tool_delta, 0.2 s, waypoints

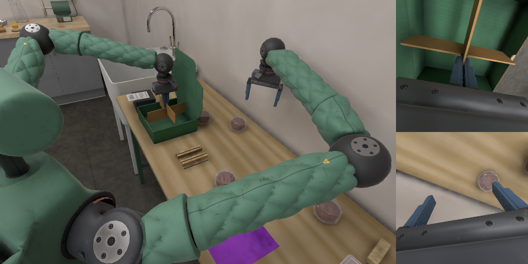R 282 477 851, 0 100 0, -91 0 42, 110. L -142 590 981, -1 100 -1, -88 -1 -47, 2. Base. Camera 702, 2 61 79, 100 -3 0

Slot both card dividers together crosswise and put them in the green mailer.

R500500500 L499500530500500500498 B500500500
